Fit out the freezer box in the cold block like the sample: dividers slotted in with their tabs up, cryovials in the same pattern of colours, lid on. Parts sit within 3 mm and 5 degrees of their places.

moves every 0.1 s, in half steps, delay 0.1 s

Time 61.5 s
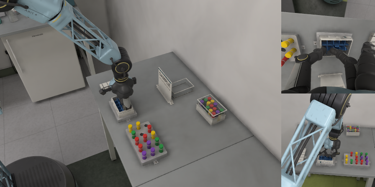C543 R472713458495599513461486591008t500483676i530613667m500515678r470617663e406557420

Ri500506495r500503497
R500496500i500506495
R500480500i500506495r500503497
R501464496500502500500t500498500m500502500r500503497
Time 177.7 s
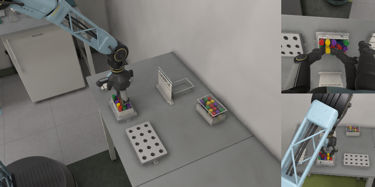C543 R470708461499600502462497592014t500479676i530602674m500517678r470600675e404555417

Rt500499500m500501500
Rt500499500i500501499m500501500
Rt500495500i500505497m500506500r500505497
Rt500494500i500514491r500513491
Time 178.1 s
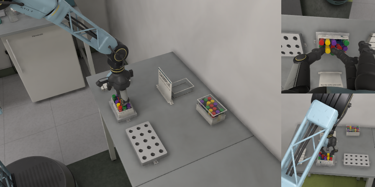C543 R470708461499600502462497592017t500478676i530602674m500518679r470602674e404555417

Rt500494500i500515490r500515489
Rt500495500i500513491r500510493
Rt500499500i500510492r500511491
Rt500501500i500507494r500508493
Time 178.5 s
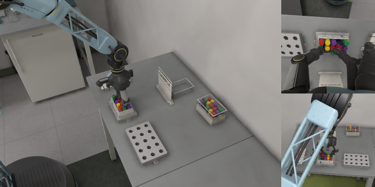C543 R470708461499600502462497592029t500472676i530617664m500524679r470616665e404555417

Ri500505496
Rr500505496
hold
hold
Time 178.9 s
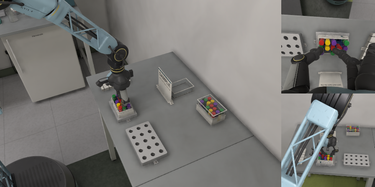C543 R470708461499600502462497592028t500473676i530623658m500524679r470619662e404555417

R500488500t500501500i500501499r500504496
R500478500
R500472498t500501500r500503497
R500476498r500504496
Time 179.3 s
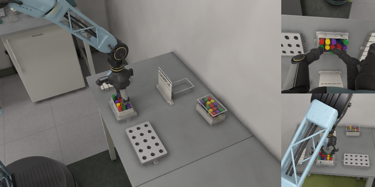C543 R470706461499600502462497592027t500473676i530625657m500524679r470622660e403554417

R500486500r500503497
R500494500r500505496
hold
Rr500503497
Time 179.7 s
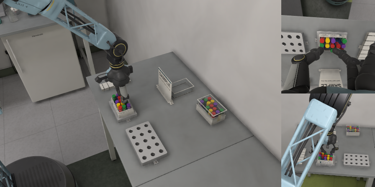C543 R470702461499600502461497592027t500474676i530625657m500524679r470622660e401552417

hold
Rt500491504i500495504m500509503r500495504
Rt500472507i500485512m500529505r500485512
Rt500447504i500474517m500547504r500474517
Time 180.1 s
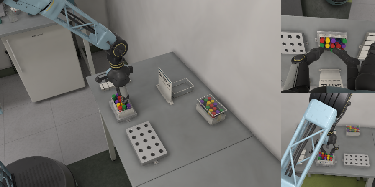C543 R470702461499600502462497592030t500472677i530624658m500526679r470624658e401552417

Rt500443497i500472516m500549499r500473516
Rt500460495i500479511m500536495r500479511
Rt500480494m500523494
Rt500488495i500496502
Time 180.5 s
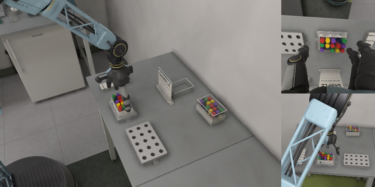C543 R470702461499600502462497592138t500417680i530595676m500579682r470595676e401552417

Rt500493497
Rt500496498 B501500500
B509500500
B521500500
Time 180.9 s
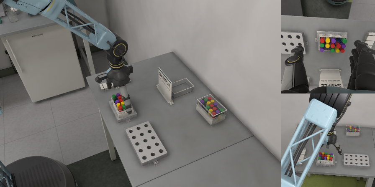C543 R470702461499600502462497592152t500407676i530591678m500590678r470591678e401552417

B528500500
B524500500
hold
hold
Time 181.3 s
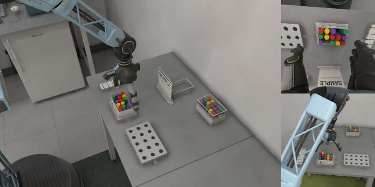C543 R479703466499600502462497592152t500407676i530591678m500590678r470591678e409552421

hold
hold
hold
hold
